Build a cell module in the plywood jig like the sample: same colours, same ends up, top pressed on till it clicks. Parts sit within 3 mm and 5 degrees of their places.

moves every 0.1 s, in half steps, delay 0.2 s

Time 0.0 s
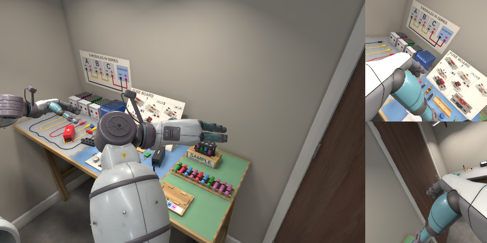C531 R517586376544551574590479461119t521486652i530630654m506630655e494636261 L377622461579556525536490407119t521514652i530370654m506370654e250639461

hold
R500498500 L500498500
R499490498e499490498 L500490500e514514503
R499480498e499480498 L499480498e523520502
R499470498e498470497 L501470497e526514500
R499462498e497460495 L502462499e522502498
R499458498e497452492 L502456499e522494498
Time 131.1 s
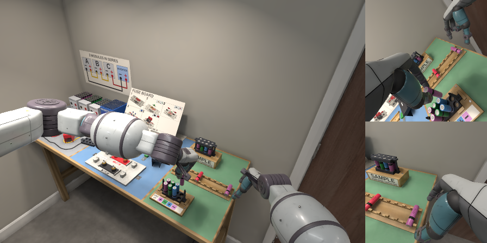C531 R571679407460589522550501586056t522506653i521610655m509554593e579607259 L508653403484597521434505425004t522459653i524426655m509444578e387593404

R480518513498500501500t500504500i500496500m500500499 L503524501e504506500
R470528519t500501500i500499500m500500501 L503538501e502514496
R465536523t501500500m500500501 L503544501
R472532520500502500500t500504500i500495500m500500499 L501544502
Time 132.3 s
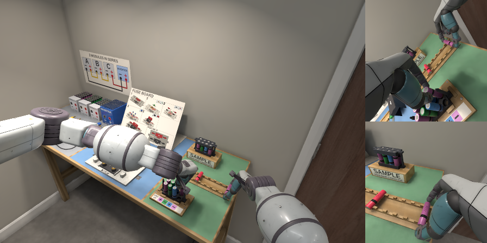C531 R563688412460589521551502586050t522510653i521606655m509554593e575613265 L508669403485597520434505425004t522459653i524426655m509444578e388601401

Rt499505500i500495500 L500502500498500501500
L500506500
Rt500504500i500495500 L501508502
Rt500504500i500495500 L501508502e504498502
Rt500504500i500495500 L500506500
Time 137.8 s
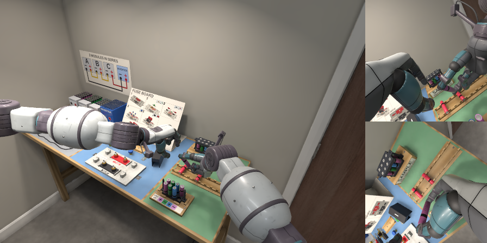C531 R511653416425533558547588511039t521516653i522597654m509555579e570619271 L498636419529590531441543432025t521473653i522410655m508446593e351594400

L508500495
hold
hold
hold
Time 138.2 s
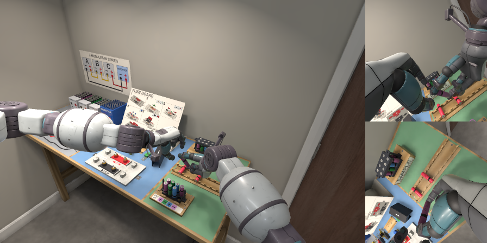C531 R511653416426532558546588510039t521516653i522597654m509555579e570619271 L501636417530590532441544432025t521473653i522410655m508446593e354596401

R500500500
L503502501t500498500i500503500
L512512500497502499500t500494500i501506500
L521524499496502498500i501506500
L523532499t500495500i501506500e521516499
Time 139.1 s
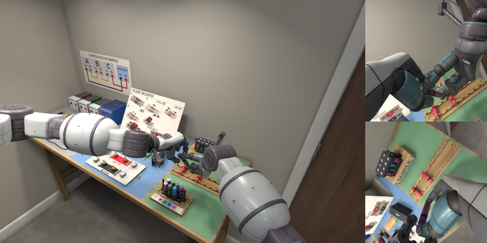C531 R511653416425532558546588510039t521516653i522597654m509555579e570619271 L506643417531590529441543432012t522465654i523420655m508446593e358599401

Lt500495500i501506500
Lt500495500i501506500
Lt500498499i500503499
Lt500494498i501507498m500500498
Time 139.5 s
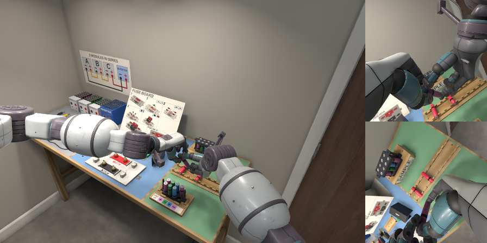C531 R511653416425532558546588510039t521516653i522597654m509555579e570619271 L506643417532590530441543432005t522461654i524426656m508445593e358599401

Lt500489496i501511496m500501496
Lt501487496i502512496
Li502513496m500500496
Lm500500496
Li502512496m500500496
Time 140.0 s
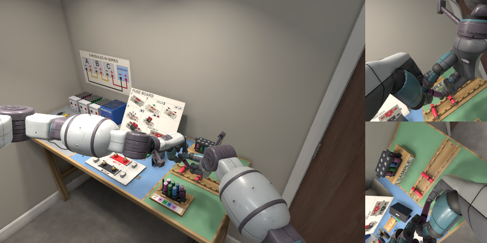C531 R511653416425532558546588510039t521516653i522597654m509555579e570619271 L506643417532590530441543432003t522460653i524427655m508446590e358599401

Lm500500496
hold
Rt501510499i501490499m500501500 Lm500500496
R499502498t500504500i500496500
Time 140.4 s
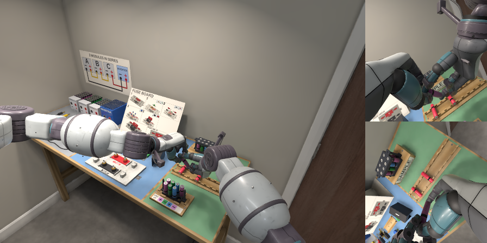C531 R511653416425532558546588510039t521516653i522597654m509555579e570619271 L506643417532590530441543432003t522460653i524427655m508446585e358599401

Rt500499500i500501500m500499500 L499500498m500500496
R501502497m500499500 L499502498
R501502497t500499500 Lm500499498
Ri500501500 L501500497
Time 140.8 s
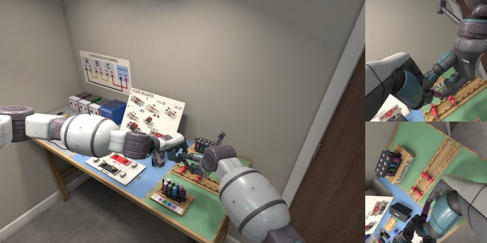C531 R511653416425532558546588510041t522515654i521597655m509555579e570619271 L506643417532590530441543432004t522460653i524427655m508446581e358599401

R499500498t500498500i500503500 L498500497
R498500497t499494500i500507500m500500503 L498502497
R500502496t499490499i500510500m500500507 L499502498
R511496488t500492500i500509500m500498509
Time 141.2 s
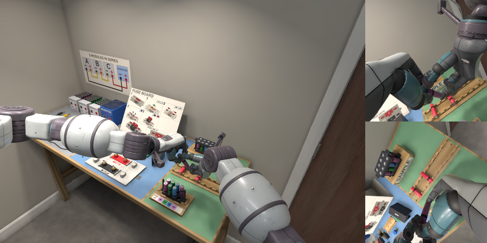C531 R511653415425532558546588510043t522514654i521599654m509554579e570619271 L506643416532590530441543432004t522460653i524427655m509445579e358599401

R528488477t500496500m500499509e516484473
R550480463502496496500m500500507e527474457 L497502502
R565474454505492492500t500501500 L492504505
R560480457506486484500m500501502 L484510508
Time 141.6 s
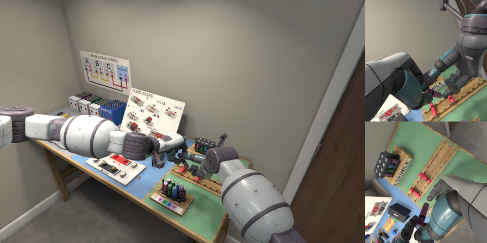C531 R514652412426533558546588510056t521505653i521609655m509553589e573616266 L506643416532590530441543432004t522460653i524427655m509445579e358599400

R549484469508478476500m500501501 L480508510501502502500
R538488478511474472500 L483508504502506506500
R536492482509474470500 L490508492501510509500
R535494480509476470500 L500506481503512512500
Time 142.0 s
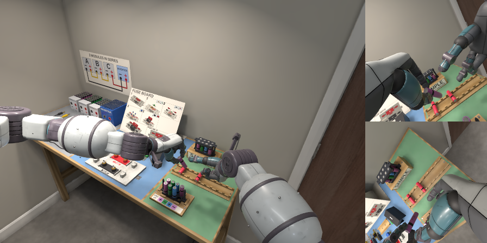C531 R526648404424540551556580521056t521505653i521610655m509554592e578611257 L503645418531590530440543433004t522460653i524427655m509445579e354599400

R536492479511476472500 L503506475504512514500
R536492479511474472500 L503506472504514514500
R536492479511474472500 L503506472504514514500e512478507
R535492480511474472500 L503506475502514515500e514476507
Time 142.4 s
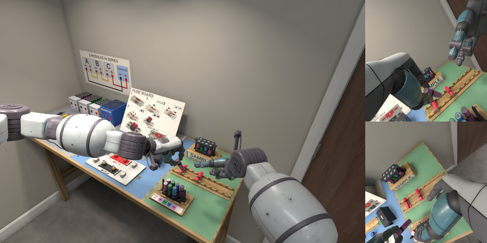C531 R532647400425550542565568535056t521505653i521610655m509554593e580608254 L502646415526592529432539438004t522460653i524427655m509445579e355597401

R532492480512476471500 L502506473502514515500e515480509
R534492478511476469500e513476475 L503508472502514515500e514486507
R534492478509476470500 L503506472504514514500e516486506
R535484480511474472500 L504500473503512512500e516480506
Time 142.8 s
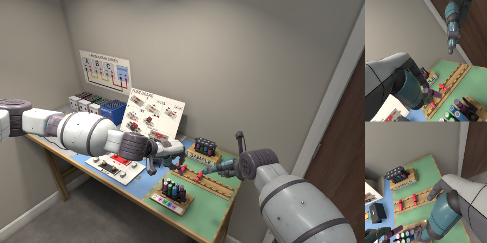C531 R539646395429562533569550552056t521505653i521610655m509554593e582604249 L502648409520593530423533446004t522460653i524427655m509445579e357593402

R534496478511474472500 L502508473501512513500
R534494478511474472500 L502510473502514515500
R535490480512476471500 L503504475504514514500
R534492478511476472500 L504504476503512512500
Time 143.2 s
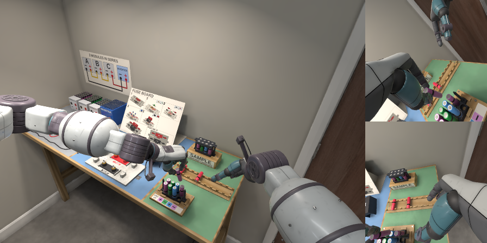C531 R548645390440576525566529570056t521505653i521610655m509554593e584599243 L503650403512594531414526456004t522460653i524427655m509445579e362590404

R533494477511476472500 L503506479502510511500
R531492478511474472500 L503506482501508509500
R531492478509474470500 L500512486500506507500
R529494479511476472500 L500514493500504504500
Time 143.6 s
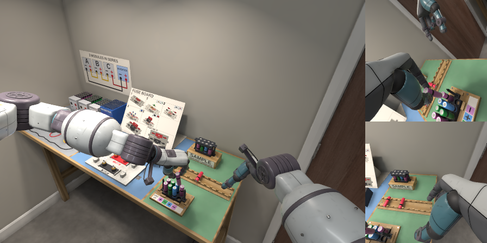C531 R554644386450584522558513581056t521505653i521610655m509554593e585597238 L503651399508594532409520463004t522460653i524427655m509445579e364588404

R528494480510480475500 L501512497
R521498484507484481500 L502508499
R515498490504488488500
R507498496
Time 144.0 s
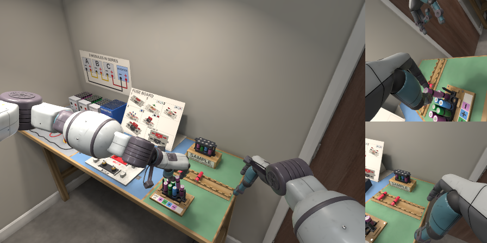C531 R562643381466591521542495590056t521505653i521610655m509554593e586594231 L503653397505594532408517466004t522460653i524427655m509445579e366589404

R502500499 L498500501
R500500500500500500500
hold
L502502499
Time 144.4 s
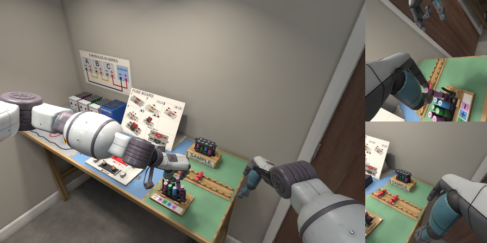C531 R563642380468592521539492592056t521505653i521610655m509554593e586594230 L503654397505594532408517466004t522460653i524427655m509445579e366589404

L505516497
L507534496503500501500
L505550497e511524495
L502556499e507526496
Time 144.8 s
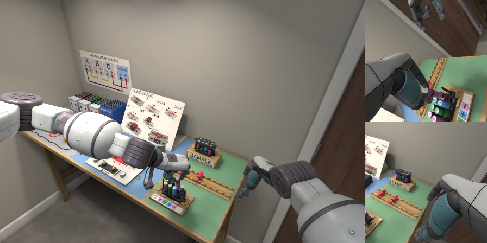C531 R563642380468592521539492592056t521505653i521610655m509554593e586594230 L503654397505594532408517466004t522460653i524427655m509445579e366589404

L500552500e504526495
L499548498e501526494
L501522502
L500508500
